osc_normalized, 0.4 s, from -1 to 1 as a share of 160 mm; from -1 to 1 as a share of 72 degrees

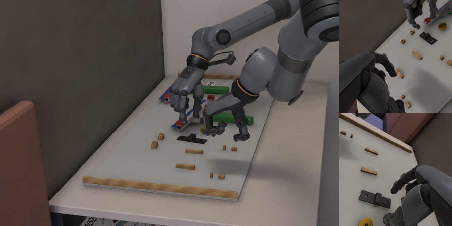R 660 -86 72, 0 1 -100, 44 90 1, 25, tips 16 18 124, 26 75 125, 6 43 75, -13 40 66. L 514 120 101, -1 -1 -100, -98 18 1, 30, tips 18 -15 108, 27 -78 109, 6 -44 75, -13 -40 67. Camera 238 1329 650, 30 -88 -36, -95 -30 -5

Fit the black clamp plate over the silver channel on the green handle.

[0.000, 0.014, -0.005, -0.004, 0.005, 0.014, 0.47, 0.000, 0.000, 0.000, 0.000, 0.000, 0.000, 0.000, 0.000, 0.000, 0.000, 0.000, 0.000, 0.000, -0.002, 0.000, 0.000, 0.000, 0.000, 0.39, 0.000, 0.000, 0.000, 0.000, 0.000, 0.000, 0.000, 0.000, 0.000, 0.000, 0.000, 0.000]
